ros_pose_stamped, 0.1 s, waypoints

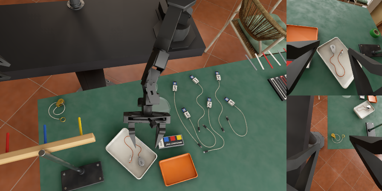R 321 -193 227, 9 62 -78, 93 23 29, 66. L 595 194 107, 77 -16 -62, -19 -98 3, 63. Camera 721 107 735, -43 17 -89, 21 97 8
right_pose: {position: {x: 0.3214, y: -0.1933, z: 0.2273}, orientation: {x: -0.546, y: -0.770, z: -0.295, w: 0.150}}
right_gripper: {position: 0.0660}
left_pose: {position: {x: 0.5948, y: 0.1935, z: 0.1069}, orientation: {x: 0.896, y: -0.079, z: 0.435, w: 0.052}}
left_gripper: {position: 0.0635}

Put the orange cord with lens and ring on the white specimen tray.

right_pose: {position: {x: 0.3215, y: -0.1931, z: 0.2275}, orientation: {x: -0.546, y: -0.770, z: -0.294, w: 0.149}}
left_pose: {position: {x: 0.5725, y: 0.1969, z: 0.1318}, orientation: {x: 0.884, y: -0.097, z: 0.455, w: 0.051}}
